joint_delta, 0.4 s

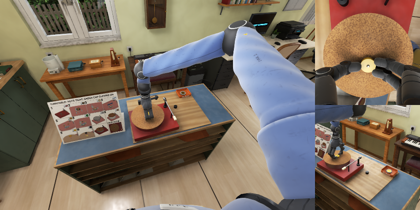R joints 96 18 -115 100 -66 1 -21, 728 -7 973, 0 -1 -100, -98 -20 0, 28, tips 0 -26 158, 15 25 160, -15 23 160. Torso joints 863. Base. Head -7 46. Camera 139 -14 1680, 69 -8 -72, -12 -99 0

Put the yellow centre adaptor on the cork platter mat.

R499500500501501498500485t500502499i500497499m500498499 B500500500
